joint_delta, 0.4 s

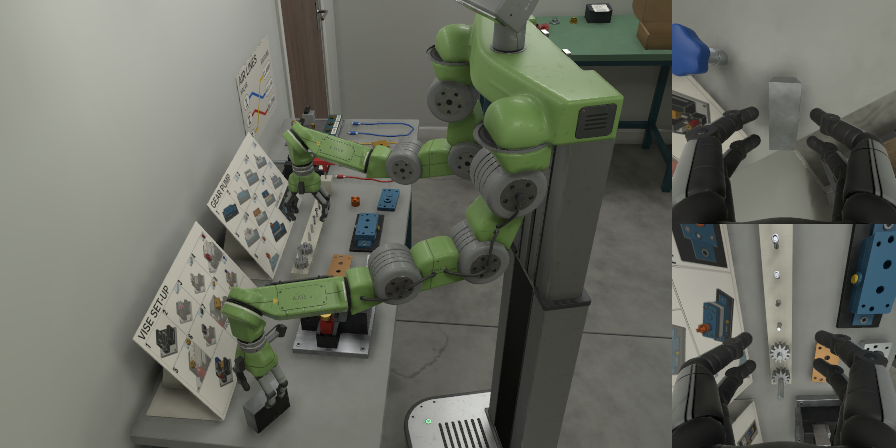R joints 26 -17 79 40 134 129 -57, 463 -380 131, 0 0 -100, -97 25 1, 69, tips 19 -43 147, 18 43 147, -18 43 147, -18 -43 146. L joints 3 17 53 22 37 -112 -15, 605 228 95, 0 0 -100, -66 75 0, 57, tips 19 36 147, 18 -36 147, -18 -36 147, -18 36 146. Torso joints 825. Base. Camera 448 1146 1196, -3 -81 -59, -99 9 -7

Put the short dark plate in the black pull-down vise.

R500500500500500500500501t500500500i500500500m500500500r500500500 L500511459502483542472501t500501500i500500500m500500500r500501500 B500500500
